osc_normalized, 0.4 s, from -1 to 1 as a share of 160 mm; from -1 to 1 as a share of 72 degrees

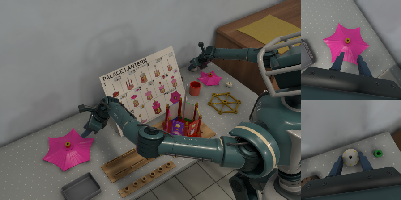R 715 -341 17, 57 -15 -81, -26 -97 0, 46. L 659 452 111, 43 38 -82, 65 -76 0, 41. Base. Camera -202 918 1175, 52 -52 -68, -69 -72 2

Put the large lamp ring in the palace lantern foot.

[0.000, 0.000, 0.000, 0.000, 0.000, 0.000, 0.33, 0.247, 0.352, -0.158, 0.042, -0.059, -0.209, 0.26, 0.000, 0.000, 0.000]
